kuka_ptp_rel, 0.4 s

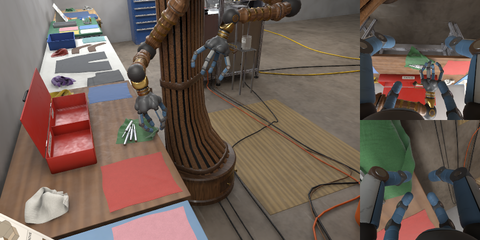R joints 0 -41 70 116 52 -96 -37, 58 -619 908, 22 11 -97, 93 -34 17, 55, tips 0 -37 179, 37 0 178, 0 37 178, -37 0 179. L joints -9 73 -98 117 72 -65 -47, 197 -319 1109, -28 -34 -90, 95 4 -31, 139, tips 0 80 179, 79 0 179, 0 -79 179, -79 0 179. Torso joints 532. Base. Camera 715 -1546 1599, -42 75 -51, 88 47 -3

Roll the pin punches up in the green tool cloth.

R: PTP_REL {A1 -0.09, A2 0.73, A3 0.27, A4 -2.84, A5 -0.63, A6 1.53, A7 -0.03}
R: GRIP(55.1)
R: SET_thumb({thumb_x 0.0, thumb_y -0.2, thumb_z 0.9})
R: SET_index({index_x 0.5, index_y 0.0, index_z 0.5})
R: SET_middle({middle_x 0.0, middle_y 0.6, middle_z 0.7})
R: SET_ring({ring_x -1.6, ring_y 0.0, ring_z 0.3})
L: GRIP(139.6)
